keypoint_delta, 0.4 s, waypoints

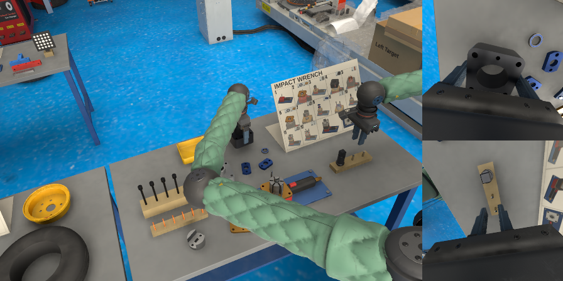R 480 902 953, 0 100 0, -35 0 94, 24. L 38 968 1105, 0 100 0, 41 0 -91, 92. Camera 1035, -6 67 74, 100 9 0

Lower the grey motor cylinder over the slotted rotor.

R501499499500501500500500500 L525426430524500529479500469
